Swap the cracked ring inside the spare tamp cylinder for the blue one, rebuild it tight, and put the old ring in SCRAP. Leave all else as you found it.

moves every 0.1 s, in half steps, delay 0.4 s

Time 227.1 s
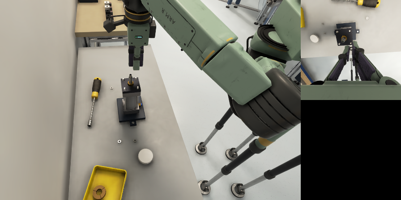C551 R496592359500600500489500599006e555555295

hold
hold
R500504500
R500508500500492500500
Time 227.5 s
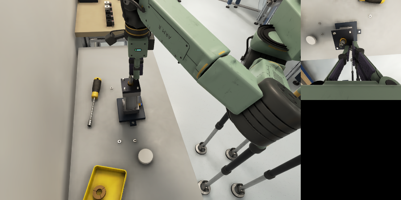C551 R496600359500600500489500599006e555559294

R500510500500454500500e505494498
R500508500500420500500
R502504501502440501500
R502502501
R500502500
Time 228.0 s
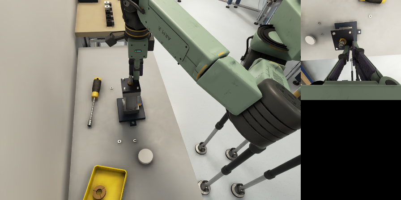C551 R496601359500600500482500598006e556559294

hold
hold
R500502500500550500500
R497502501500598500500
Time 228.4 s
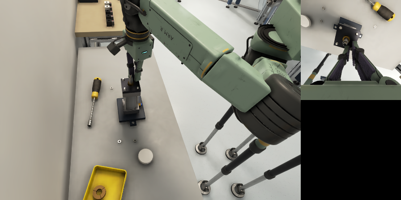C551 R496602359500600500450499587006e557556294

R497502501500616500500e483530498
R497502501499620502500e491514500
R499502502499622502500e497504501
R499502502500620500500e497504501
R499502502500618500500e499498502
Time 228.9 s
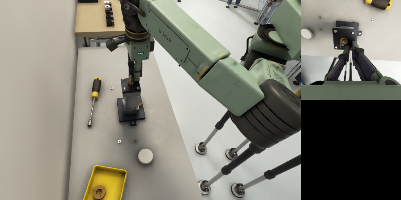C551 R496602359500600500493500600006e555561293

R501500503500618500500e497502501
R501500503500620500500e500498500
R501500503500604500509e499498502
R503500504500520500500
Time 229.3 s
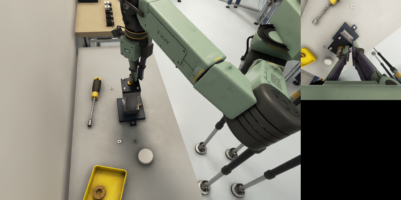C551 R495602359500600500567500574006e554562293

R504500502500432500500
R501500498500390500500
R498500499502384501500
R498500499502382501500e510480503
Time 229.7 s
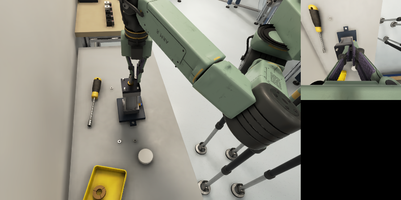C551 R495602359500600500600500500008e554562293

R500500500500382500500e500500500
R500500500501382498500e500500500
R498500499501384498500e501502498
R499498497500384500500e503498499
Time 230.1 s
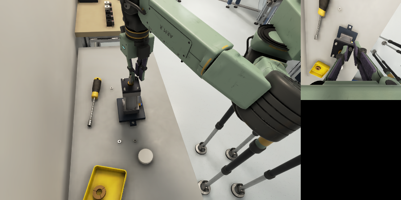C551 R496602359500600500572500570016e558553295

R501500498500390500491e499506497
R501500498500428500500
R501500498500480500500
R500500500500542500500
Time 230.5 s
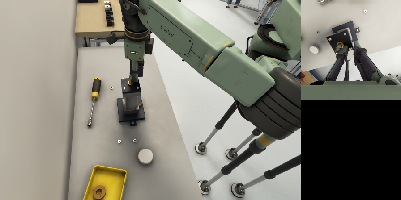C551 R495602359500600500492500600016e558553295

R498500499500594500500
R497500501500614500500e477552492
R497500501499616502500e487532495
R499500502502618501500e494512499
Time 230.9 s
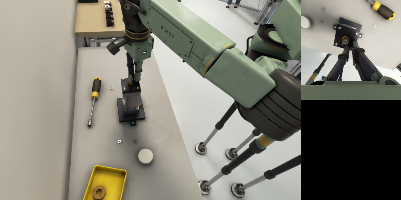C551 R496602359500600500457500590008e557555294

R499500502500620500500e502494501
R499500502500618500500e497502501
R499500502500618500500e500500500
R501500503502620501500e498506499
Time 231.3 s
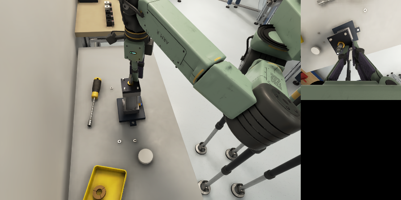C551 R496602359500600500539500592007e554562293

R501500503502600501508e504492500
R503500504500520500500e514468503
R504500502500430500500
R500500500500390500500
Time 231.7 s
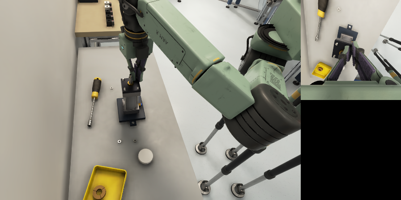C551 R495602359500600500596500528007e554562293

R498500499500384500500e509482505
R498498499500382500500e499500502
R500500500501382498500e501500498
R501500498500384500500e501502498
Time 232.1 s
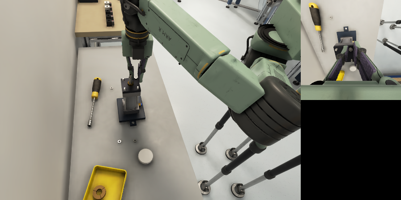C551 R496603359500600500594500533015e557554295

R501500498500384500500e504496500
R498500499500384500500e501502498
R499500497500388500492
R501500498500428500500e506488501
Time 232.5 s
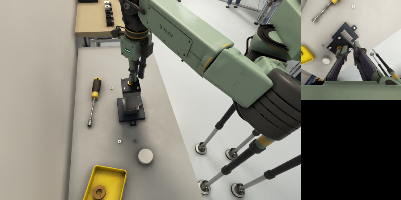C551 R496602359500600500534500594015e557554295

R502500496500480500500
R500500500500544500500
R498500499500594500500
R497500501500614500500
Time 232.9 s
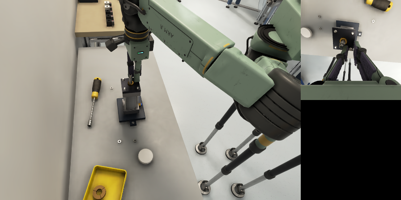C551 R495602359500600500455500589012e559552295

R497500501500620500497
R499500502502616501500e492518498
R499500502502616501500
R499500502500620500500e500500500
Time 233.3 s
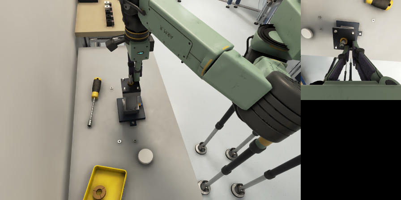C551 R496602359500600500496500600007e555559294

R499500502500618500500e499500502
R501500503500618500500e502496501
R501500503502600501509e500502500
R503500504502520501500
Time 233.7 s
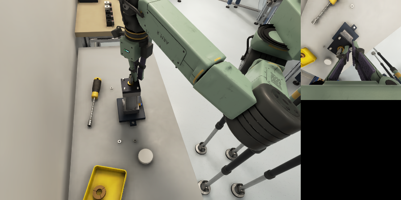C551 R495602359500600500575500567007e554562293

R504500502500432500500
R503500499498388499500
R500500500500384500500
R498500499502380501500e510480503
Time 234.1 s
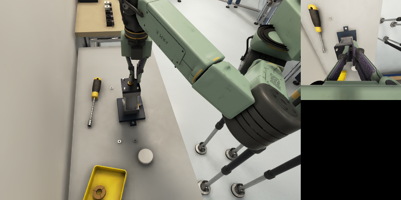C551 R495603359500600500600500497009e554562293

R498498499502384501500e503496499
R498500499501382498500e500500500
R500500500501382498500e498504499
R501500498500384500500e503498499
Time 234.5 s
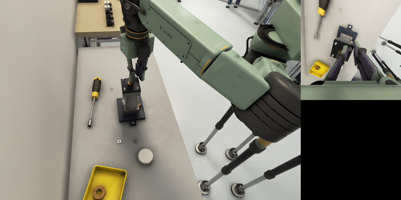C551 R496603359500600500578500562016e557554295

R499500497500390500491e499506497
R501500498500430500500e495512497
R501500498500474500500
R501500498500494500500
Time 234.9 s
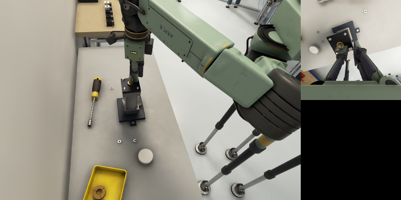C551 R495602359500600500502500600016e557554295

hold
hold
R498500499500550500500
R497500501500600500500
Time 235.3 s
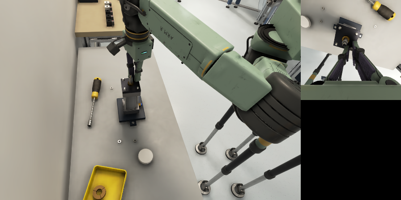C551 R496603359500600500450500586008e558555294

R497500501499618502500
R497500501499618502500e491516500
R497500501500620500500e496508500
R499500502500620500500e500500500
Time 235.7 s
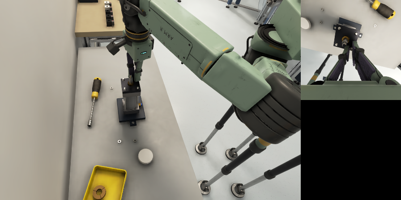C551 R496603359500600500463500593007e557557294

R499500502502618501500e498506499
R499500502502616501500e500500500
R501500503500620500500e502494501
R501500503500600500508e504490502
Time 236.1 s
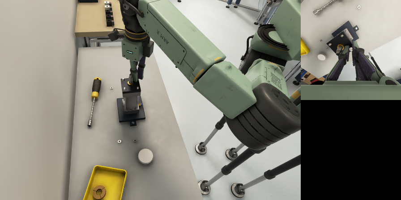C551 R495603359500600500549500587007e554562293

R501500503500518500500
R502500501500432500500
R502500501500390500500
R500500500500384500500e515468506
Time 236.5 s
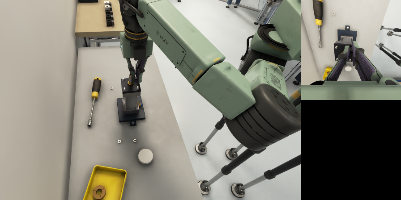C551 R495603359500600500599500516007e554562293

R498498499500382500500e510482503
R499500497500382500500e501500498
R501500498500382500500e503498499
R500500500500380500500e501502498
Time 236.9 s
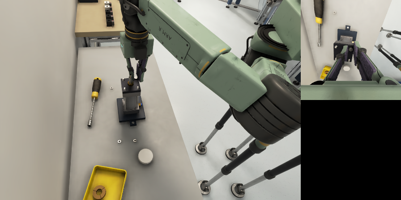C551 R496603359500600500585500552015e557554295

R500500500500380500500e501502498
R501500498500388500492e501502498
R501500498500430500500
R501500498500480500500
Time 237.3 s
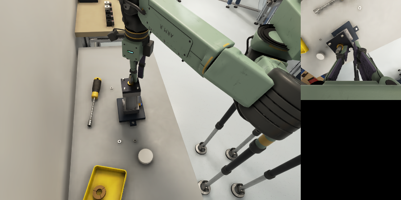C551 R495603359500600500514500599015e558553295

R500500500500544500500
R498500499500594500500
R497500501502616501500
R497500501502618501497
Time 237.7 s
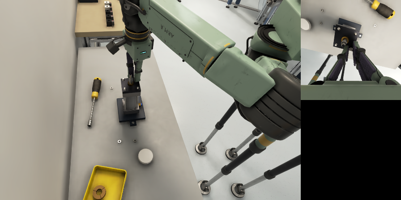C551 R496603359500600500451500587008e558553295

R497500501500618500500e491514500
R499500502500620500500e494502503
R499500502500618500500e497502501
R498500504502620501500e502494501
